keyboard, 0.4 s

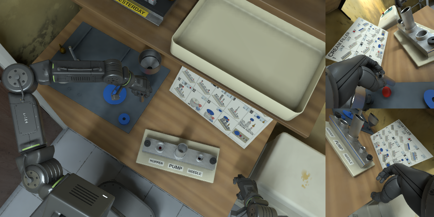R 333 1123 87, 0 100 0, -4 0 100, 33, tips 13 17 104, 20 62 105, 5 62 105, -8 34 55, -18 32 50. L -31 1102 449, 0 100 0, -100 0 -1, 11, tips 13 -27 104, 20 -51 105, 5 -50 104, -8 -34 48, -18 -35 43. Base. Camera 1251, 5 94 33, 100 -5 0

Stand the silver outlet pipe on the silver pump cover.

L> d75 r15 s54 x11 ring -1 -1 -1
